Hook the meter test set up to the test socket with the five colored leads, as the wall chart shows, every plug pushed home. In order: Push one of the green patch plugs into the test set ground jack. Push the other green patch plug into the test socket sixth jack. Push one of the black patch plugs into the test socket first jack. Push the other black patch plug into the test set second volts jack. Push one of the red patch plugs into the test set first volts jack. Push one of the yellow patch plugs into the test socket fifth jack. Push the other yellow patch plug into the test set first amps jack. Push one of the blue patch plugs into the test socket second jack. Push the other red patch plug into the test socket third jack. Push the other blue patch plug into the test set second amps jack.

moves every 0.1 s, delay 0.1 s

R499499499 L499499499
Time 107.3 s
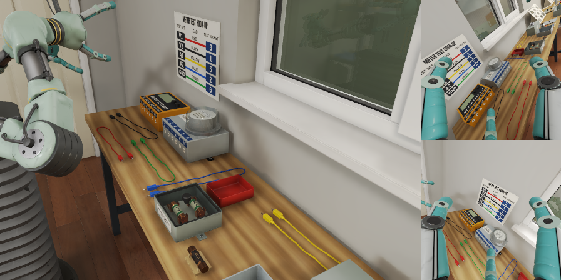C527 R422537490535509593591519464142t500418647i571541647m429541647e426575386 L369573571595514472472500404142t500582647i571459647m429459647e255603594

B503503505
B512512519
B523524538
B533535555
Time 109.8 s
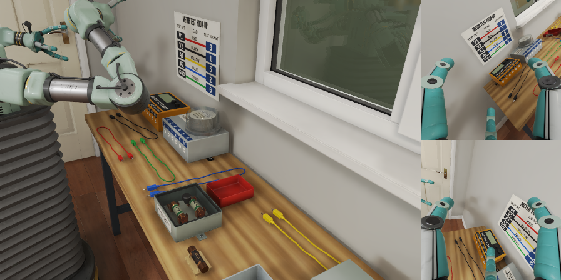C527 R413538560506515599598518491131t500426647i564537647m436537647e447572461 L338574622599514501501500400132t500574647i564463647m436463647e222603611

R528516453478510500500t500506500i491495500m509495500 Lt500494500i490505500m510505500
R531520445478512502500t500505500i490495500m510495500 Lt500495500i490505500m510505500
R532525440480512505500t500505500i490494500m510494500 Lt500495500i491506500m509506500
R530529439482512508500t500507500i490494500m510494500 Lt500494500i491506500m509506500
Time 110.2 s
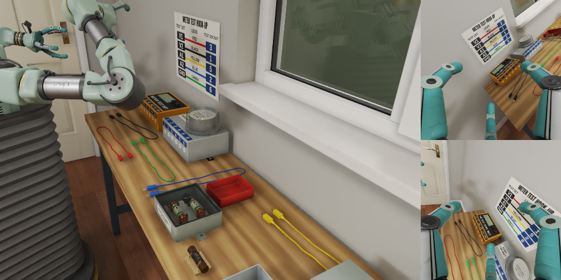C527 R422543547515535592597515478107t500435647i552530647m448530647e444566446 L338573622599514501501500400108t500565647i552470647m448470647e222603611

R527535439485511510500t500508500i490494500m510494500 Lt500493500i490506500m510506500
R524540441487510513500t500508500i490494500m510494500 Lt500492500i490505500m510505500
R520546444489508516500t500508500i490494500m510494500 Lt500491500i490506500m510506500
R517551448492506519500t500509500i490494500m510494500 Lt500491500i490506500m510506500
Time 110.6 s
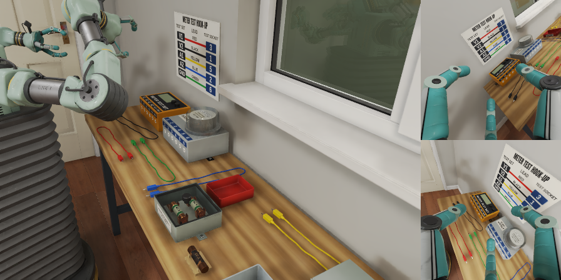C527 R429553531520549585592519467085t500444647i541524647m459524647e437566429 L338574622599514501501500400087t500557647i542476647m458476647e222603611

R513557455495505522500t500509500i489494500m511494500e433475425 Lt500492500i489506500m511506500
R511561463498503524500t500511500i489494500m511494500e441478443 Lt500489500i489506500m511506500
R509565475501502525500t500512500i489494500m511494500 Lt500488500i489506500m511506500
R508567485503500526500t500512500i490494500m510494500 Lt500488500i490506500m510506500
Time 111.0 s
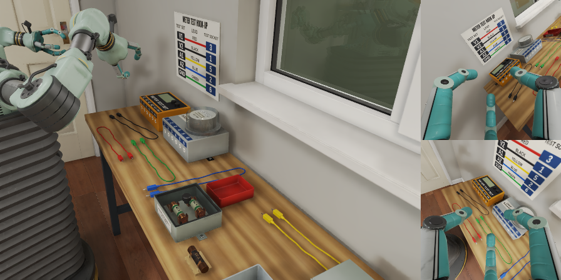C527 R434569517514559580585534460058t500456647i529517647m471517647e418560405 L338573622599514501501500400060t500545647i530483647m470483647e222603611

R506568496504498526500t500512500i495497500m505497500 Lt500487500i495503500m505503500
R505568504504497526500t500513500i496498500m504498500 Lt500487499i496503499m504503499
R504568513504496525500t500504500i497498499m503498499 Lt500496499i495503498m505503498
R503568521504495525500t500507497i488493495m512493495 Lt500489496i482510492m518510492
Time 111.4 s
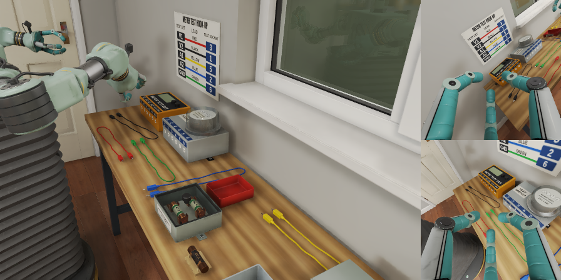C527 R436592515494557582572560464032t500473647i520512647m480512647e414561402 L338574622599514501501500400033t500527647i520488647m480488647e222603611

R502568528503494524500t500504500i499500500m501500500 Lt500498499i498501499m502501499
R501567534502493524500t500508497i492496496m508496496 Lt500487495i488507493m512507493
R500566538500492523500t500515493i484491490m516491490 Lt500501502i508495504m492495504
R498564541497491522500t500500501i505502502m495502502 Lt500499500i499500500m501500500
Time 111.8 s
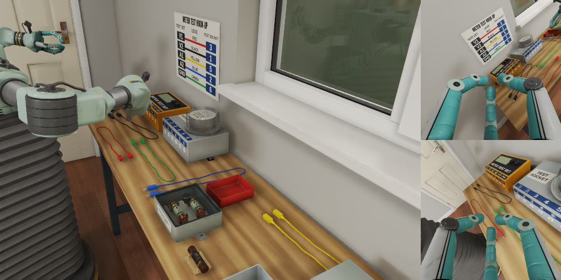C527 R436612523475550583556577470015t500481644i512507644m488507644e426568413 L338573622599515501501500400010t500518643i509495641m491495641e222603611

R497563543494490520500 Lt500505504i510495505m490495505
R495562545491489518500 Lt500502502
R495560544486489515500 Li506497502m494497502
R496556541483490512500e528531573
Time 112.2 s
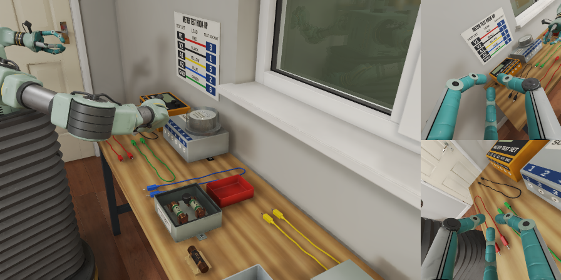C527 R435628534459548578544585471024t500479646i517509646m483509646e435577426 L338573622599515501501500400025t500522647i517491646m483491646e222603611

R500545532482493507500
R504533522484496502500
R506519512488499499500
hold
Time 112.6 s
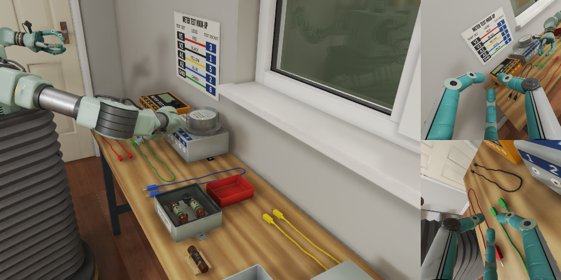C527 R435644545447554565537584460026t500479647i519510647m481510647e442585445 L339574622599515501501500400028t500522647i519489646m481489646e222603611

hold
hold
hold
R499499500500500500500
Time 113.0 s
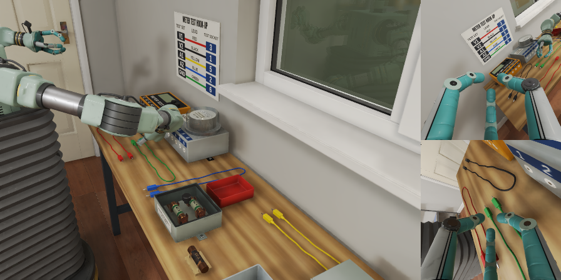C527 R436647546448559562538581455026t500479647i519510647m481510647e443585449 L338573622599514501501500400028t500522647i519489646m481489646e222603611

hold
hold
R498498499 L498498498
hold
R498498499 L498498498
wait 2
